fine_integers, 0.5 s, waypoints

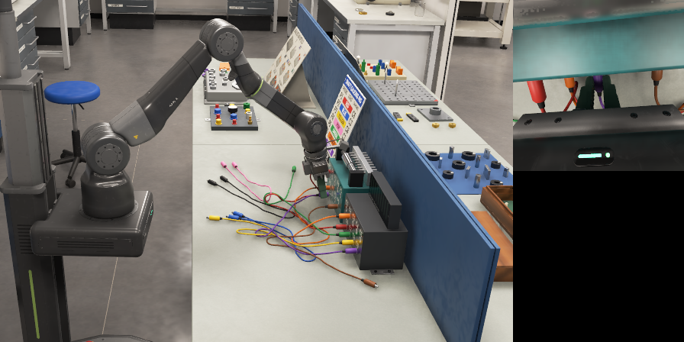R 687 150 896, 23 1 -97, 7 -100 0, 12. Base. Camera 421 -1662 1786, 3 91 -41, 100 -2 3
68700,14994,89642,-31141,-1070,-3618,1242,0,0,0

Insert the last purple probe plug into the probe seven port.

70100,14970,89642,-31121,-1056,-3674,48,-7,4,0
